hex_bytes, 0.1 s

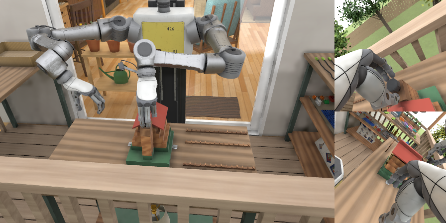R -337 591 883, 0 100 0, 99 0 -11, 74, tips 11 6 134, 25 96 135, 7 96 136, -12 97 131. L -92 539 724, 0 100 0, -10 0 99, 37, tips 14 -24 134, 26 -77 135, 7 -77 135, -11 -43 72. Base. Camera 1574, -1 57 82, 100 3 0

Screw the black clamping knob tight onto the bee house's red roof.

8008008008008008004A78008008008008008008008008008008008007FF8018067FD800614A49800800800800800800800800800800800800800800800
